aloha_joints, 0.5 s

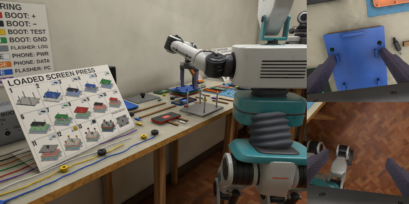R joints 127 57 -90 118 123 -107 65, 331 -241 207, 0 0 -100, 0 -100 0, 128. L joints 112 41 -119 71 -70 83 -16, 562 324 47, 0 0 -100, -64 -77 0, 102. Torso joints 280. Base. Camera -998 415 390, 95 10 -28, 10 -100 -1
[1.952, 0.713, -2.072, 1.234, -1.219, 1.444, -0.271, 0.80, 2.215, 1.003, -1.568, 2.052, 2.148, -1.874, 1.143, 1.00, 0.280, 0.000, 0.000, 0.000]

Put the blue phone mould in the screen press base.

[1.950, 0.716, -2.073, 1.241, -1.221, 1.440, -0.268, 0.58, 2.215, 1.003, -1.568, 2.052, 2.148, -1.874, 1.143, 1.00, 0.280, 0.000, 0.000, 0.000]
